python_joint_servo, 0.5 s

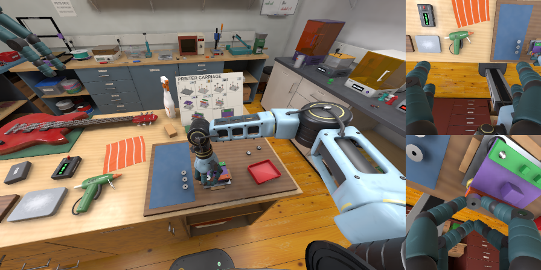R joints 91 27 -103 103 -80 89 -44, 371 -85 951, -26 -14 -96, 48 -88 0, 15, tips 19 -15 130, 19 16 131, -19 6 128, -19 -5 127. L joints 154 30 -139 59 -42 111 -75, 476 304 1351, 0 0 -100, 0 -100 0, 112, tips 19 66 131, 19 -66 131, -19 -66 131, -19 66 131. Torso joints 747. Base. Head -10 45. Camera 134 -13 1449, 69 -12 -71, -17 -98 0
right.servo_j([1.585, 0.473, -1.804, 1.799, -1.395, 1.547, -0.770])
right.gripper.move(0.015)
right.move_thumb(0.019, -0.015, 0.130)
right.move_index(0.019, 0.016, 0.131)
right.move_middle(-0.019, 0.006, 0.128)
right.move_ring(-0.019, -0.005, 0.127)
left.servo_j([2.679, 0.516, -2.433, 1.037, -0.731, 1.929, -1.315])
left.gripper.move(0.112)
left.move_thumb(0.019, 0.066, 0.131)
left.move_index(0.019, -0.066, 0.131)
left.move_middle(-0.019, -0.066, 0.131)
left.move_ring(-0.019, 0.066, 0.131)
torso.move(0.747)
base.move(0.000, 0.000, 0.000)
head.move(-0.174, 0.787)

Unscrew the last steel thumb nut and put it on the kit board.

right.servo_j([1.677, 0.413, -1.885, 1.952, -1.657, 1.565, -1.835])
right.gripper.move(0.000)
right.move_thumb(0.019, -0.001, 0.125)
right.move_index(0.019, -0.005, 0.122)
right.move_middle(-0.019, -0.004, 0.122)
right.move_ring(-0.019, 0.005, 0.121)
left.servo_j([2.675, 0.507, -2.431, 1.016, -0.729, 1.940, -1.322])
torso.move(0.743)
